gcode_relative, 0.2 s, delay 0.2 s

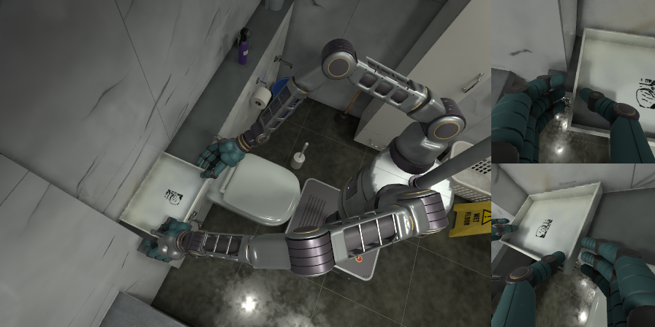R 857 237 943, 55 56 -62, 38 -83 -41, 36, tips 0 -33 231, 37 31 235, 0 31 235, -37 31 235. L 887 622 947, 63 10 -77, 17 -99 1, 34, tips 0 31 231, 37 -31 234, 0 -31 234, -37 -31 234. Camera 515 681 2305, 12 -38 -92, -91 -42 5

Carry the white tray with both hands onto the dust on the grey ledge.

T1 G91 G1 X-0.3 Y-0.5 Z0.5 A0.0 B0.0 C0.0 S31.4
T1 M100 (thumb) 0.0 5.3 -0.2
T1 M100 (index) 0.0 -5.2 0.1
T1 M100 (middle) 0.0 -5.2 0.1
T1 M100 (ring) 0.0 -5.2 0.1
T2 G91 G1 X0.3 Y-0.1 Z0.9 A0.0 B0.0 C0.0 S31.3
T2 M100 (thumb) 0.0 -7.0 -0.5
T2 M100 (index) 0.0 3.6 -0.8
T2 M100 (middle) 0.0 3.6 -0.8
T2 M100 (ring) 0.0 3.6 -0.8
